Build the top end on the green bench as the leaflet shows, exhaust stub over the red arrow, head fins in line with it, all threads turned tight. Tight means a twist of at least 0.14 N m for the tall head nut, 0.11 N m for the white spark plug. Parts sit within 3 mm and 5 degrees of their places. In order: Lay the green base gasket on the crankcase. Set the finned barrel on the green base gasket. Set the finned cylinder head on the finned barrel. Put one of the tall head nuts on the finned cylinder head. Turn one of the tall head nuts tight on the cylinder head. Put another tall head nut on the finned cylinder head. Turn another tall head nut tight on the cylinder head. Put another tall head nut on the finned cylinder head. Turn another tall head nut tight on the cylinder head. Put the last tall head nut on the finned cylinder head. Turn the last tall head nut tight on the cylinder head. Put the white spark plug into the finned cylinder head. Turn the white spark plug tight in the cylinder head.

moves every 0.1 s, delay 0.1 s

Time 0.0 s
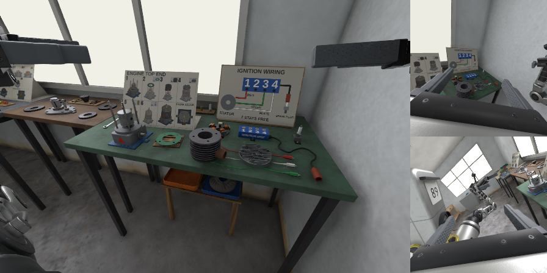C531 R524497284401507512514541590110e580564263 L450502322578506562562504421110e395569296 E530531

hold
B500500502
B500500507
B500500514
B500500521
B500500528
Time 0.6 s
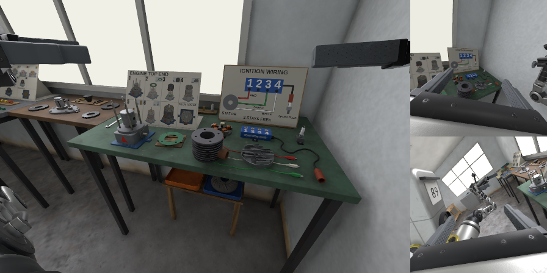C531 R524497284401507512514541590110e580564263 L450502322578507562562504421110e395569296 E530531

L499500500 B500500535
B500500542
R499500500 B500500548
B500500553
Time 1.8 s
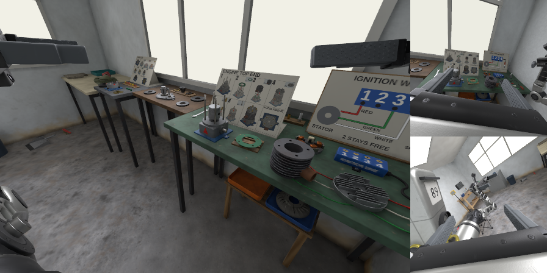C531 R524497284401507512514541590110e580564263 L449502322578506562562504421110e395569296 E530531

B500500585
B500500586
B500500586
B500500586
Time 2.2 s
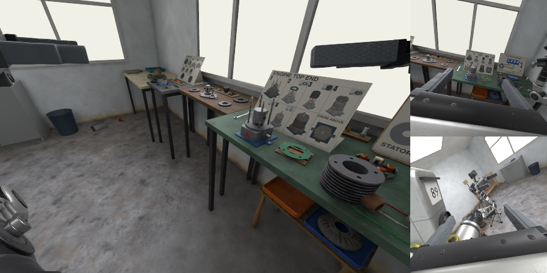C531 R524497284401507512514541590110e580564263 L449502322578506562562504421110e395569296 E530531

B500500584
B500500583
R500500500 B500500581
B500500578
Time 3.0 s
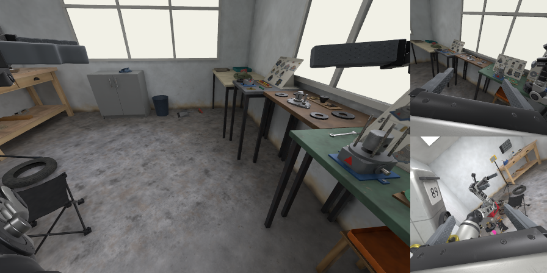C531 R524497284401507512514541590110e580564263 L449502322578506562562504421110e395569296 E530531

L501500500 B500500556
B500500550
B500500544
B500500538
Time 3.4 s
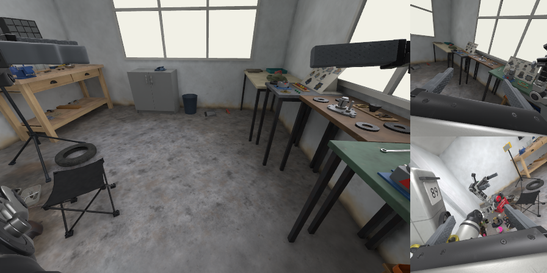C531 R524497284401507512514541590110e580564263 L449502322578506562562504421110e395569296 E530531

B500500532
L501500501 B500500525
R501500500 B500500517
B500500510
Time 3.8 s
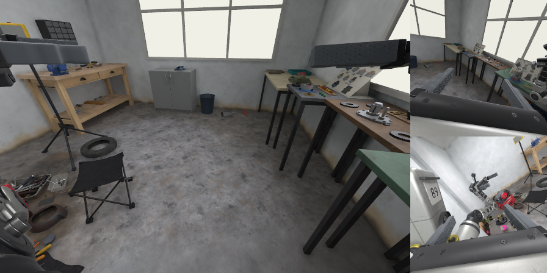C531 R524497284401507512514541590110e580564263 L450502322578506562562504421110e396569296 E530531

B501500504
B506500500
B516500499
B526500500
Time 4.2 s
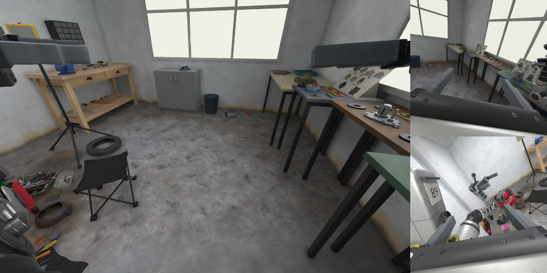C531 R524497284401507512514540590110e580564264 L450502322578506562562504421110e396569296 E530531

B536500500
B545500500
L501500501 B552500499
B558500499
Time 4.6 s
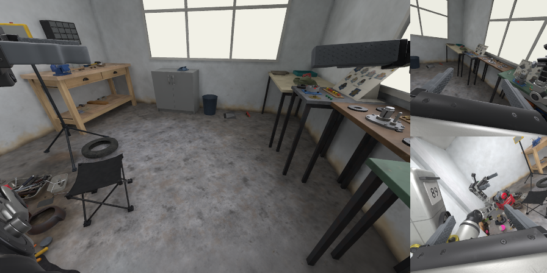C531 R524497284401507512514540590110e580564264 L450502322578506562562504421110e396569296 E530531

B563500499
B567500500
B569500500
B570500499
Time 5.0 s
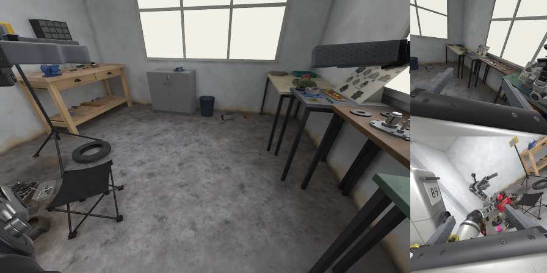C531 R524497284401507512514541590110e580564263 L450502322578506562562504421110e395569296 E530531

B569500499
B567500499
B563500500
B557500500
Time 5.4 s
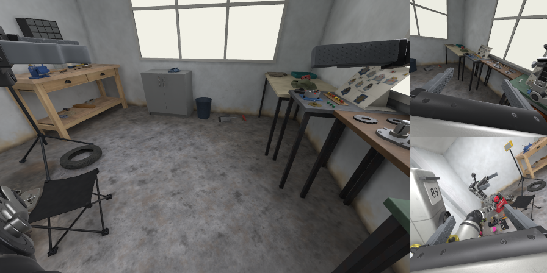C531 R524497284401507512514541590110e580564263 L450502322578507562562504421110e395569296 E530531

B550500500
B543500499
B535500499
B526500500
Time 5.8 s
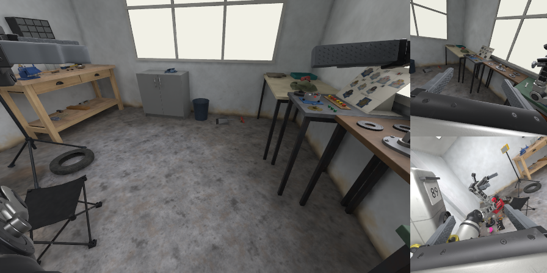C531 R524497284401507512514541590110e580564263 L450502322578507562562504421110e395569296 E530531

B516500500
hold
B500500495
B499500488
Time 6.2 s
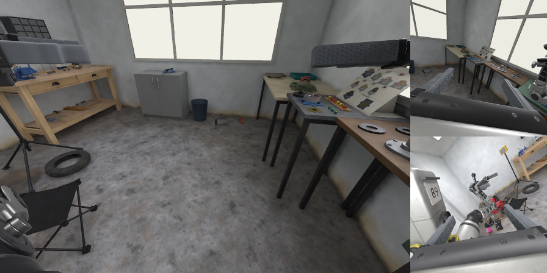C531 R524497284401507512514541590110e580564263 L450502322578507562562504421110e395569296 E530531

B500500480
B500500472
R501500500 L501500500 B500500464
B501500457
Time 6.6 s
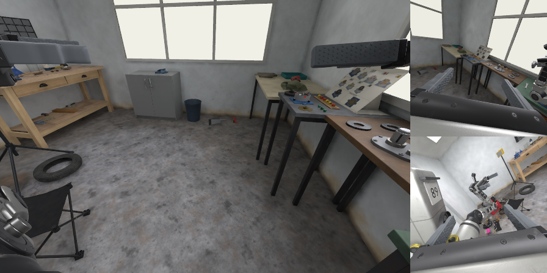C531 R524497284401507512514541590110e580564263 L450502322578507562562504421110e395569296 E530531

B501500450
B500500443
R500500499 B500500437
B500500433
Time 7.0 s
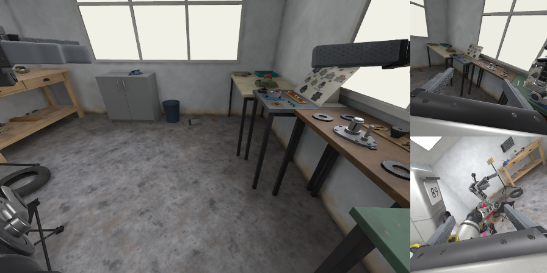C531 R524497284401507512514541590110e580564263 L450502322578507562562504421110e395569296 E530531

L501500501 B500500428
B500500424
B500500420
B500500418
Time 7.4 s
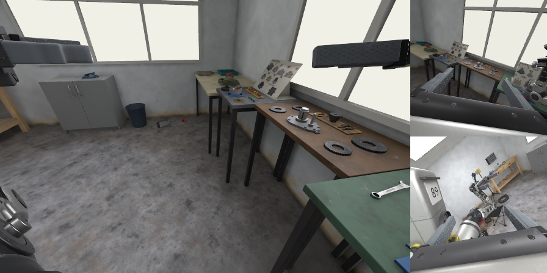C531 R524497284401507512514541590110e580564263 L450502322579507562561504421110e395569296 E530531

B500500416
B500500415
B500500415
B500500416
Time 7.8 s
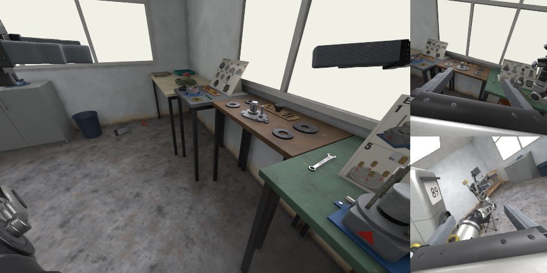C531 R524497284401507512514541590110e580564263 L450502322578507562561504421110e395569296 E530531

B500500418
B500500420
B500500422
B500500426
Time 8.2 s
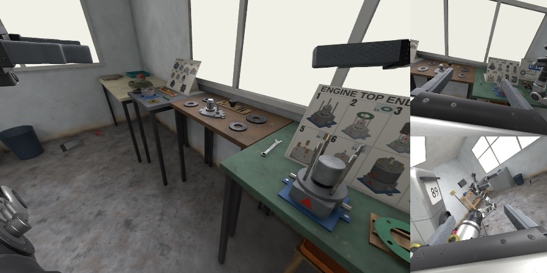C531 R524497284401507512514541590110e580564263 L450502322578507562561504421110e395569296 E530531

B500500431
B500500436
B500500441
B500500448
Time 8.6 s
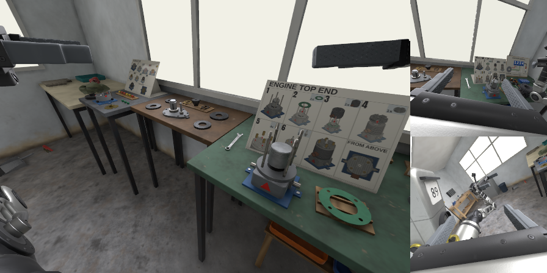C531 R524497284401507512514541590110e580564263 L450502322578507562561504421110e395569296 E530531

B500500455
L499500499 B500500462
B500500469
L499500500 B500500477
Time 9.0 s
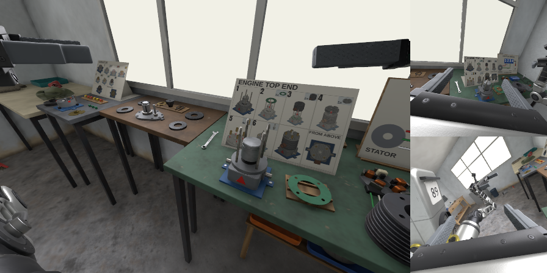C531 R524497284401507512514541590110e580564263 L450502322578507562562504421110e395569296 E530531

B500500485
R499500500 L499500500 B500500493
hold
hold
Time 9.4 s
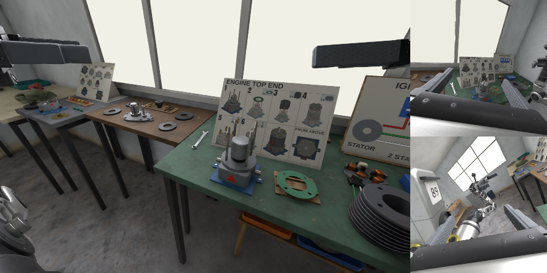C531 R524497284401507512514541590110e580564263 L450502322578507562562504421110e395569296 E530531

E495499
E473495
E441489
E409483
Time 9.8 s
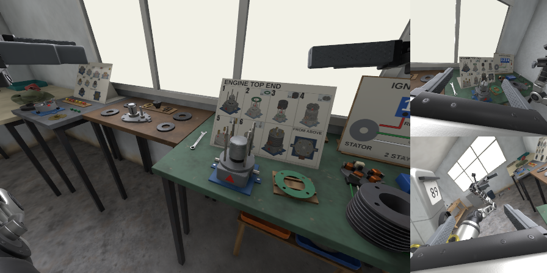C531 R523497285401507509511541591110e579564266 L447502321577506564564504423110e394569293 E528531

E391479
E393480
E414484
hold
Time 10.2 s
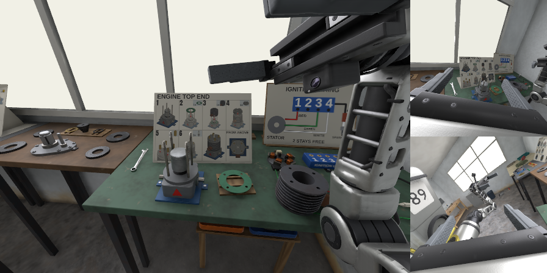C526 R498499290405507469474541588110e558566295 L415504293545506589589504455110e377571246 E505526

hold
hold
hold
hold
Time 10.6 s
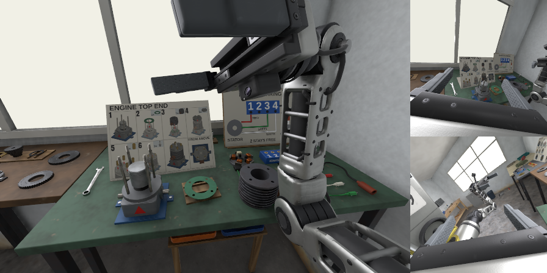C525 R487499289412507453459541582110e545566304 L405505277529506596596504471110e375572224 E494525

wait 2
R500504503500501498460
R499509507500503495460
R498517514501505491460
R497523518502507487473
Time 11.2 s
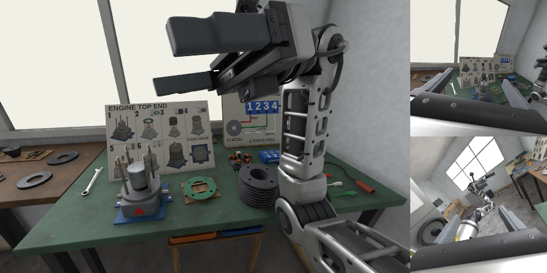C524 R487501290412510454462542582071e546566305 L405505277528506596596504471110e375572224 E494524

R496527521502509485500
R496529523501510485500
R497529524501511485500
R497529524501511484500
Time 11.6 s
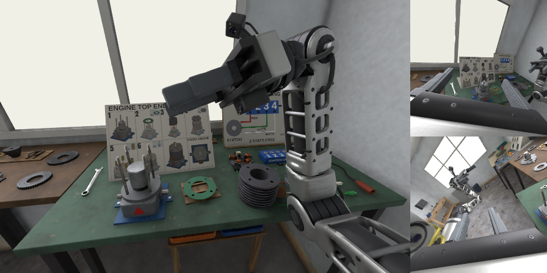C524 R486512299411529465481546587044e553565305 L405505277528506596596504471110e375572224 E494524

R497528524501512485500e519492502
R497529524501513486500e521492501
R498529524501513486500
R498528523501512486500
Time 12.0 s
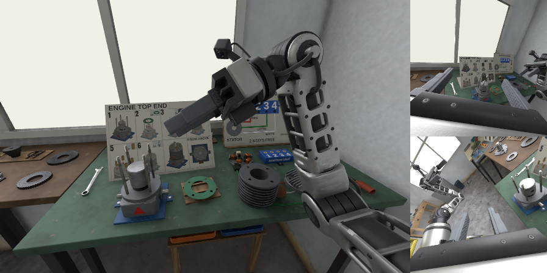C524 R484524309415549481507546588044e561562306 L405505277528506596596504471110e375572224 E494524

R498528523501513486500
R499527523501514486500
R499527523501514487500
R499527523501514488500
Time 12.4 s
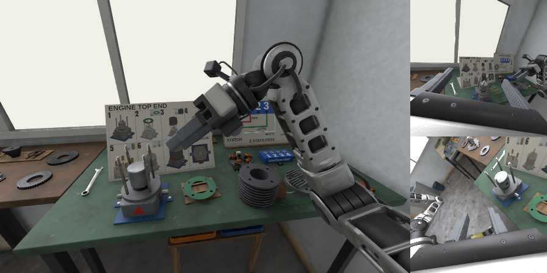C524 R484536319425566497533541585044e564560306 L405505277528506596596504471110e375572224 E494524

R499527523501514488500
R499526523502515489500
R499526524503516489500
R499526524503516490500e493500501
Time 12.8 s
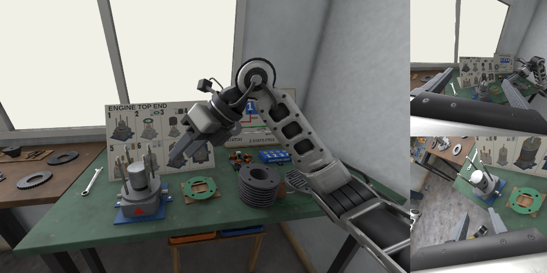C524 R483548329438578513556532576044e564558307 L405505277528506596596504471110e375572224 E494524

R499525523504516491500
R499525523505516492500
R499525524507516493500
R499525524507516494500
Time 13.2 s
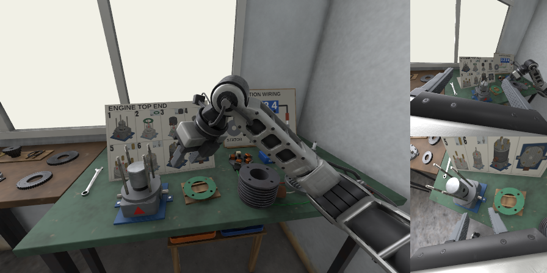C524 R483559339455584530576519562044e562558307 L405505277528506596596504471110e375572224 E494524

R499524523508517495500
R500524523509516496500
R500523522509515497500
R499521520509514498500
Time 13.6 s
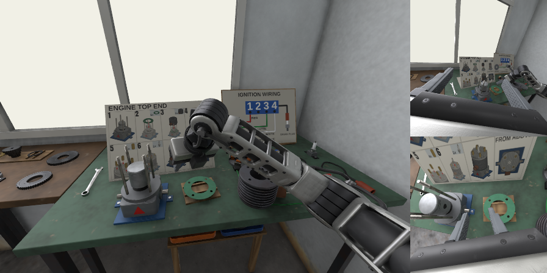C524 R483570349471582549590506543044e559560307 L405505277528506596596504471110e375572224 E494524

R499518516507511498500
R499517511505507499500
R500516506503504500500
R500514502
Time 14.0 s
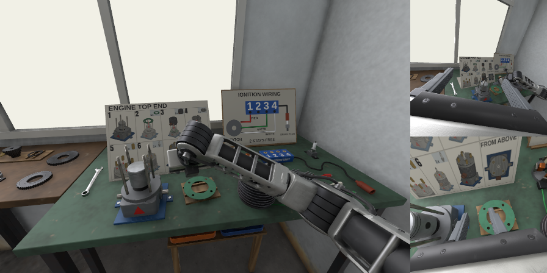C524 R482578356482577561596500528044e557563306 L405505277528507596596504471110e375572224 E494524

R501508500
hold
hold
hold
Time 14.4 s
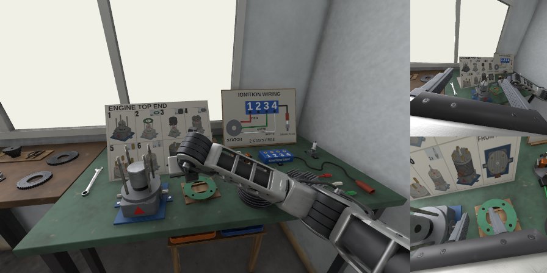C524 R483582357483576562596500526044e557565305 L405505277528506596596504471110e375572224 E494524

R499506500
R499513500
R500521500500499499500
R500524500
R500525500500499500500
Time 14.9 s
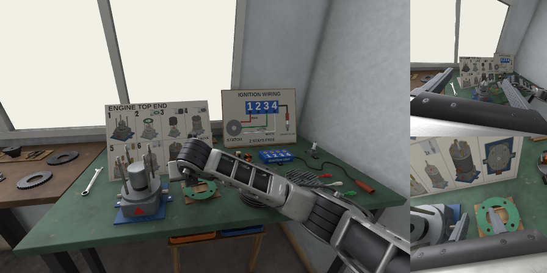C524 R482587357483577562596500527044e558567304 L405505277528506596596504471110e375572224 E494524

R500522500
R501517500
R500511500
R500506500
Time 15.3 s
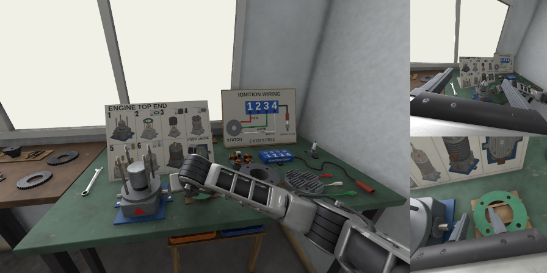C524 R482596357482577562596500528044e559571302 L405505277528506596596504471110e375572224 E494524

hold
hold
R500500500500500500476
hold
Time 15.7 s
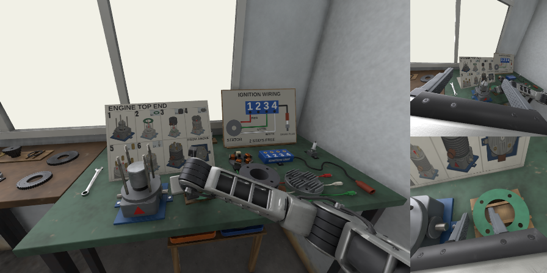C524 R482597357482577562596500528044e559572302 L405505277528506596596504471110e375572224 E494524

hold
hold
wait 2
R500490500 L500501505499501498460
R500479500 L499503512497502496460
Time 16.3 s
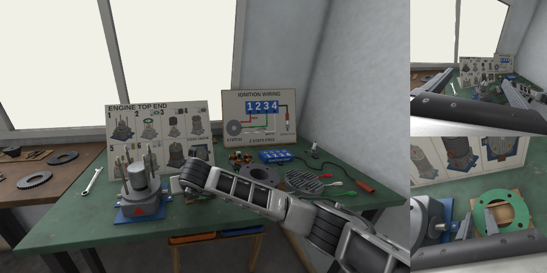C524 R483597357482577562596500528026e559572302 L405505277528506596596504471110e375572224 E494524

R500466499500499500500 L498505521495504492460
R499457498499498499500 L498506527493505489460
R497454493498494498500 L501509528492506487460
R494456486496489497500 L505512526491506486488
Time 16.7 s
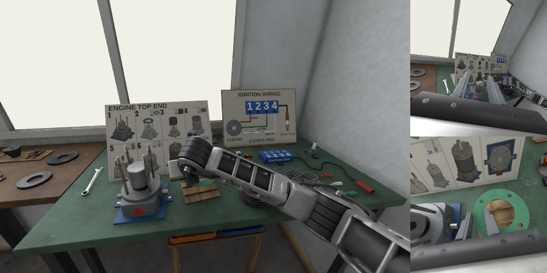C525 R482582356481577561595499530026e558566305 L404507287536511593593489466028e375572223 E494524

R492458481495485496500 L508514523490506485500
R491459479495483496500e491477507 L510515520490506486500
R491462479495482496500e491480505 L511516518491506486500
R490465480495481497500 L511517518490506486500
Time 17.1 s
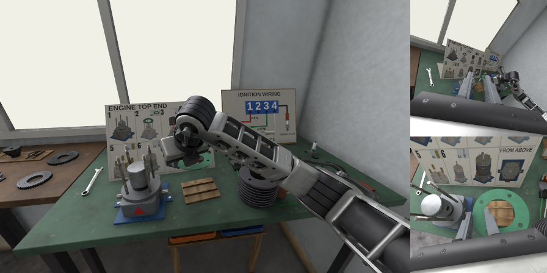C524 R479564348473582550586497551026e556556308 L408513296547515587585465460026e375571223 E494524

R489469482496481498500 L511517518490507485500
R488472484497481499500e494476504 L511517517490507486500
R486475486497481499500e497475503 L511518516490506486500
R486479487498481500500 L510519516489506486500
